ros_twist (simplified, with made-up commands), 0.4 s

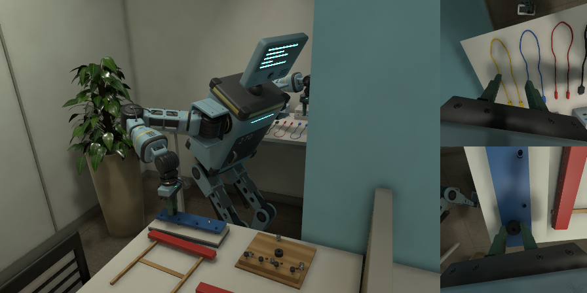R 161 -553 816, 1 0 -100, 45 -90 0, 29. L 114 521 931, -1 1 -100, -99 13 1, 50. Base. Camera 1120 -1198 1547, -67 64 -38, 71 71 -5

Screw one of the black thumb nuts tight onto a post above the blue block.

right_twist: {linear: {x: 0.000, y: 0.000, z: -0.001}, angular: {x: 0.02, y: 0.01, z: -2.15}}
right_gripper: {position: 0.017}
left_twist: {linear: {x: 0.000, y: 0.000, z: 0.000}, angular: {x: 0.00, y: 0.00, z: 0.00}}
left_gripper: {position: 0.050}
cmd_vel: {linear: {x: 0.000, y: 0.000}, angular: {z: 0.000}}
